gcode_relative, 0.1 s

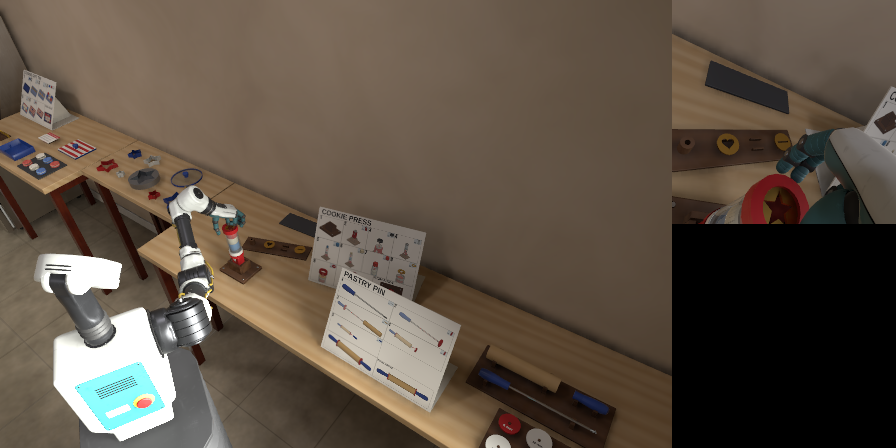R 602 -404 230, 0 0 -100, 12 -99 0, 73, tips 15 2 124, 24 89 125, 6 90 125, -10 41 58, -22 40 53. Base. Camera -851 -254 1380, 71 -29 -64, -42 -91 -6

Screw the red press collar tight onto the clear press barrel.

G91 G1 X0.1 Y0.3 Z-0.2 A-0.2 B0.1 C10.1 S69.9
M100 (little) 0.2 -0.7 2.8
